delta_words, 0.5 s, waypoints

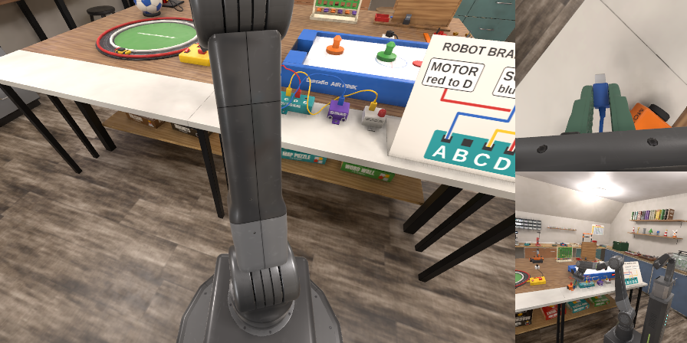R -106 378 672, -34 94 11, -41 -25 88, 16. Base. Camera 457, 0 75 66, 100 0 0

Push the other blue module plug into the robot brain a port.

R right 61 up 20 near 9 tipaway 17 ccw 18 tipright 24 close 16 B500500500
